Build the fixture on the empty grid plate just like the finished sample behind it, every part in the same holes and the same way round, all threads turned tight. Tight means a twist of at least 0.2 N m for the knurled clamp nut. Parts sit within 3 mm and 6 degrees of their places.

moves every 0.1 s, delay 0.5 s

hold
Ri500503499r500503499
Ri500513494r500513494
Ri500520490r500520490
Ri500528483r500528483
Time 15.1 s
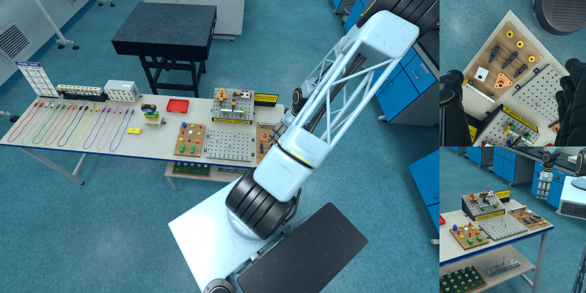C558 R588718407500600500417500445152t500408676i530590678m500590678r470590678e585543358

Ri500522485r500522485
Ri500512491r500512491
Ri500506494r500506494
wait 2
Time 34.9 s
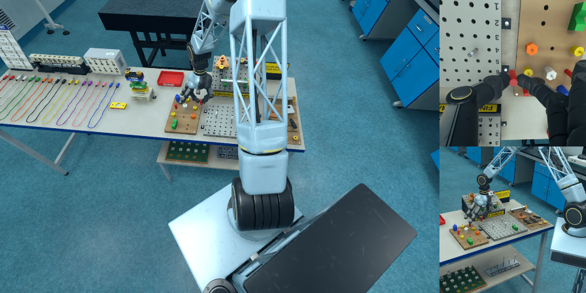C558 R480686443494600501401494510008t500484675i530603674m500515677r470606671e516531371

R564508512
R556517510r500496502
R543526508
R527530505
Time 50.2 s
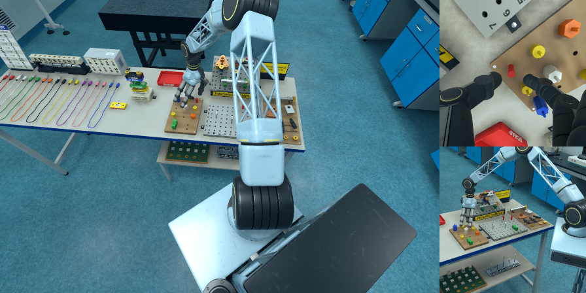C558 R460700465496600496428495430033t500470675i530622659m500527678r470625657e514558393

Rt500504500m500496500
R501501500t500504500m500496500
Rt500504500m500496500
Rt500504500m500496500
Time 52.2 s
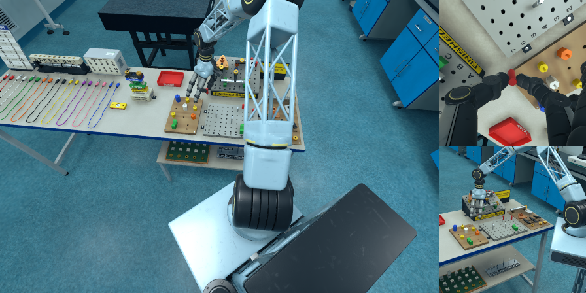C558 R483684461496600497431495428008t500483675i530606671m500513677r470607670e532543382

R559511489499496500500
R555519490500497500500
R541528493500498499500i500499501
R527532495
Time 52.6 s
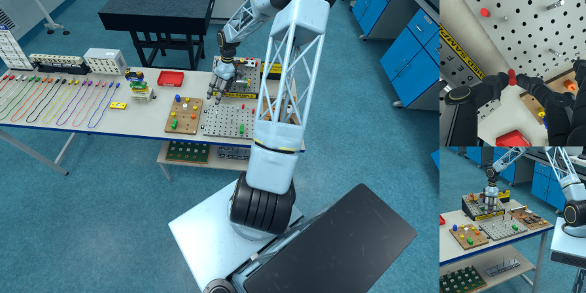C558 R509683457497600497437495423008t500483675i530599675m500513677r470598675e546539376

R513530498
R506524499
R501513499
hold
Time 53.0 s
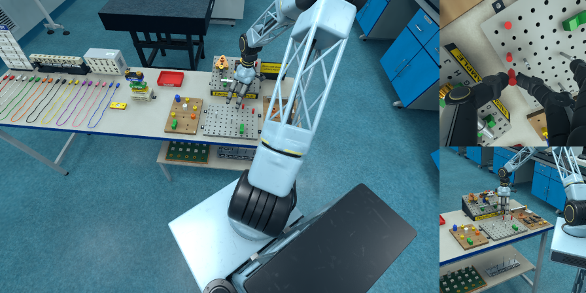C558 R534690452497600496441495419008t500483675i530595676m500513677r470595676e558541374

hold
hold
hold
R500500500500500501500
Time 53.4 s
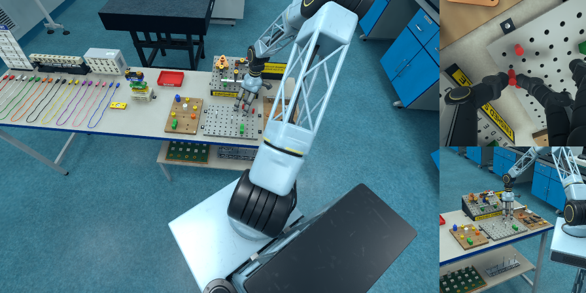C558 R537701451497600496441495419008t500483675i530595676m500513677r470595676e560547378

R500500501499500502500
R501502501
R500504501499500501500
R500505500
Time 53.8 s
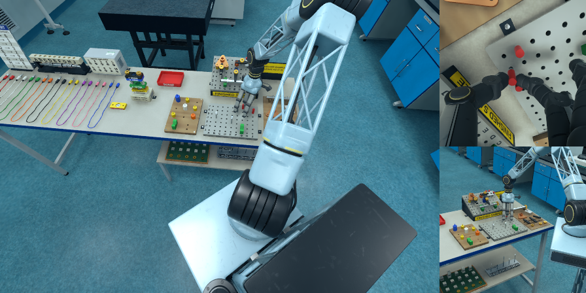C558 R537701451497600496441495419008t500483675i530595676m500513677r470595676e560547378

R500504499
R500505499
R499505500
R500506500
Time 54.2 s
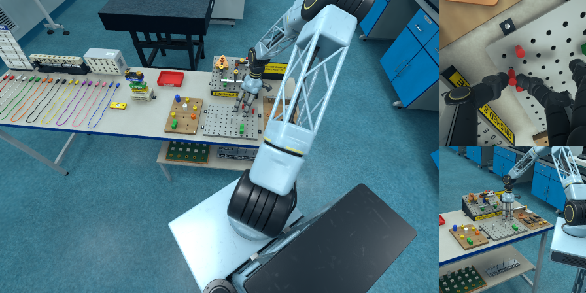C558 R537701451495600495442493419008t500483675i530595676m500513677r470595676e561548378

R500505500
R500504500
hold
hold
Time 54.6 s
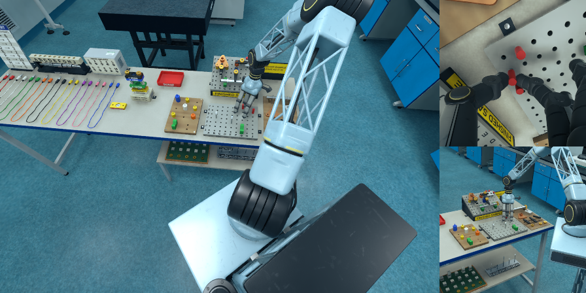C558 R537704451495600494442493419008t500483675i530595676m500513677r470595676e562549379

hold
R500500500t500513495m500479491
R500501500t500505498m500493497
Rt500499500m500501500
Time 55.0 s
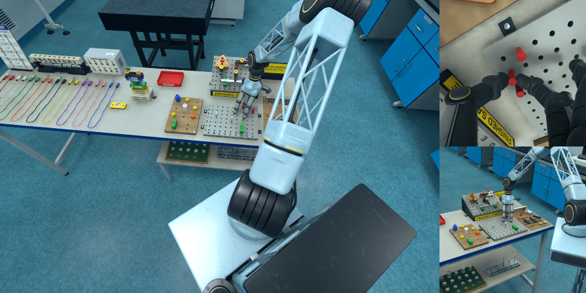C558 R537705451495600494441493419008t500483675i530595676m500513677r470595676e562550380

hold
R500499500t500499500
R500497500t500499500m500500499
R500492499t500497500m500502500
R499485499t500492500i500510495m500508500r500510495
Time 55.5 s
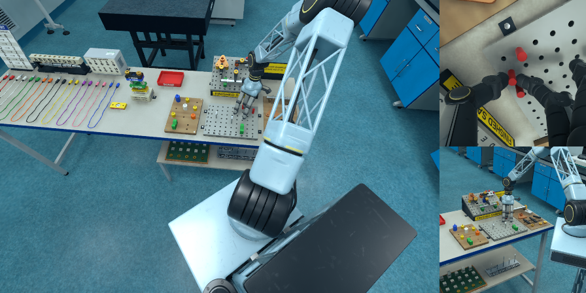C558 R537705452495600494441493419009t500482675i530595676m500514678r470595676e562550380

R493477499t500488500i500517491m500512500r500517491
R484472500t500487500i500523486m500513500r500521487e494485490
R467474500i500516489m500510500r500519487e485486494
R452481499i500511492e476489500
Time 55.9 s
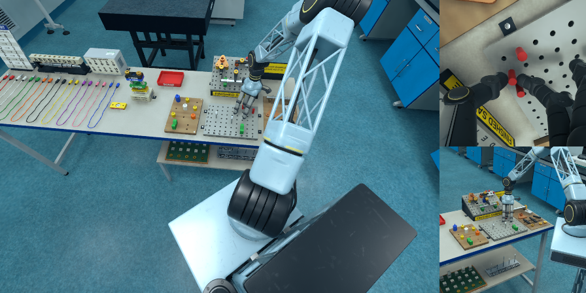C558 R537703451495600495442493419014t500479675i530595676m500517678r470595676e562550379

R439489498i500507493r500508493
R435496498500500499500i500506495r500504496
R434499499r500503497
R434500500
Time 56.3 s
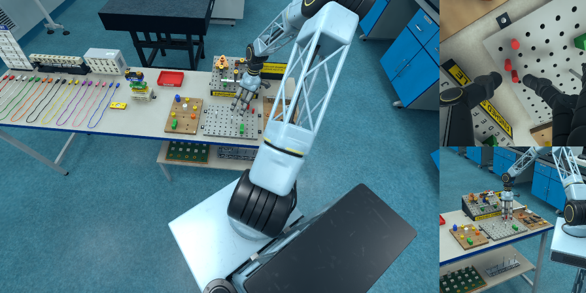C558 R528693451495600495441493419040t500467675i530617663m500530678r470618663e559544376

R434500499501500500500
R434500498r500505496
R434501498
R436503499
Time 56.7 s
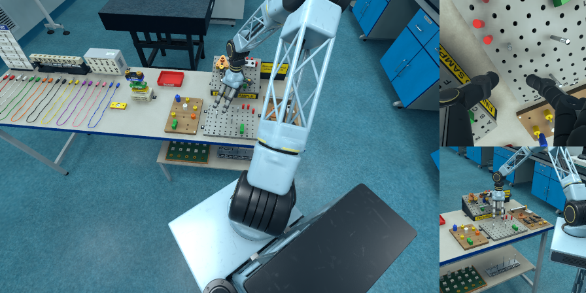C558 R503691451496600495441493419043t500466675i530625657m500532678r470620661e544542379

R443510499r500501499
R453517499501500500500
R470523499
R485523500
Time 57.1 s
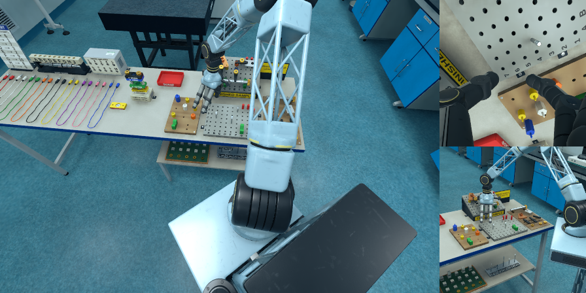C558 R479691450497600495441494419043t500465675i530625657m500532678r470624658e529543383

R496515500
hold
R500500500
hold
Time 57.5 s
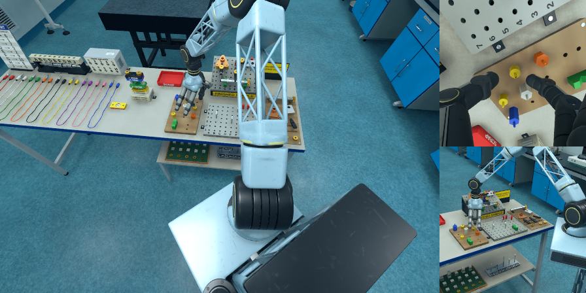C558 R460699450497600496441495419043t500465675i530625657m500532678r470625657e516549388

hold
R500507499t500502500m500497500
R500513499500499500500t500504500m500496500
R500516500m500496500
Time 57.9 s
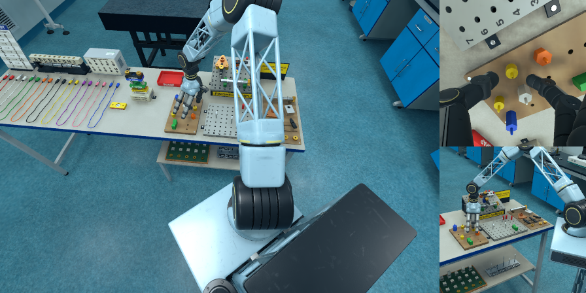C558 R459702450497600496441495419043t500465675i530625657m500532678r470625657e515552389

R500513500t500504500m500496500
R500509500t500504500m500496500
R500506500t500503501m500496501
Rt500503501m500496501
